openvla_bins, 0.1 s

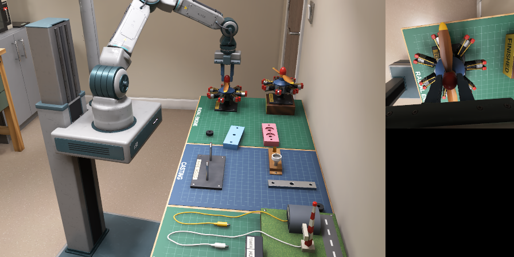R 151 -220 1686, 1 88 47, 99 7 -16, 26. Base. Camera 1530, -1 -89 -47

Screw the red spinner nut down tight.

128 128 127 130 166 148 0 128 128 128
